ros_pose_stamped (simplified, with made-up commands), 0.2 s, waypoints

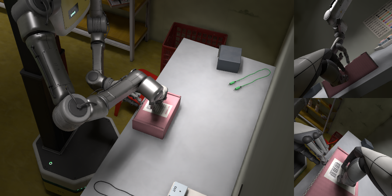R 506 -81 929, 0 -2 -100, 5 100 -2, 13, tips 15 30 134, 17 70 134, 7 47 78, -11 44 70. L 424 -78 901, 79 -4 -61, -61 3 -79, 5, tips 16 -35 134, 16 -66 136, 6 -47 80, -11 -43 71. Base. Camera 810 -1095 2152, -21 63 -74, 93 35 3
right_pose: {position: {x: 0.5064, y: -0.0806, z: 0.9288}, orientation: {x: -0.025, y: -1.000, z: 0.008, w: 0.002}}
right_gripper: {position: 0.0126}
right_thumb: {thumb_x: 0.0152, thumb_y: 0.0297, thumb_z: 0.1340}
right_index: {index_x: 0.0166, index_y: 0.0701, index_z: 0.1342}
right_middle: {middle_x: 0.0071, middle_y: 0.0470, middle_z: 0.0784}
right_ring: {ring_x: -0.0110, ring_y: 0.0437, ring_z: 0.0703}
left_pose: {position: {x: 0.4242, y: -0.0785, z: 0.9007}, orientation: {x: -0.619, y: 0.648, z: -0.321, w: 0.304}}
left_gripper: {position: 0.0051}
left_thumb: {thumb_x: 0.0161, thumb_y: -0.0354, thumb_z: 0.1341}
left_index: {index_x: 0.0165, index_y: -0.0664, index_z: 0.1362}
left_middle: {middle_x: 0.0065, middle_y: -0.0469, middle_z: 0.0802}
left_ring: {ring_x: -0.0107, ring_y: -0.0432, ring_z: 0.0715}
base: {forward: 0.0000, left: 0.0000, turn_left: 0.000}

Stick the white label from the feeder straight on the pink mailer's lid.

right_pose: {position: {x: 0.4883, y: -0.0815, z: 0.9230}, orientation: {x: -0.029, y: -0.999, z: 0.012, w: 0.007}}
right_gripper: {position: 0.0146}
right_thumb: {thumb_x: 0.0146, thumb_y: 0.0289, thumb_z: 0.1342}
right_index: {index_x: 0.0166, index_y: 0.0724, index_z: 0.1349}
right_middle: {middle_x: 0.0071, middle_y: 0.0470, middle_z: 0.0779}
right_ring: {ring_x: -0.0110, ring_y: 0.0437, ring_z: 0.0704}
left_pose: {position: {x: 0.4274, y: -0.0780, z: 0.8965}, orientation: {x: -0.621, y: 0.650, z: -0.317, w: 0.302}}
left_gripper: {position: 0.0039}
left_thumb: {thumb_x: 0.0162, thumb_y: -0.0353, thumb_z: 0.1341}
left_index: {index_x: 0.0165, index_y: -0.0634, index_z: 0.1352}
left_middle: {middle_x: 0.0065, middle_y: -0.0469, middle_z: 0.0806}
base: {forward: 0.0000, left: -0.0001, turn_left: 0.000}
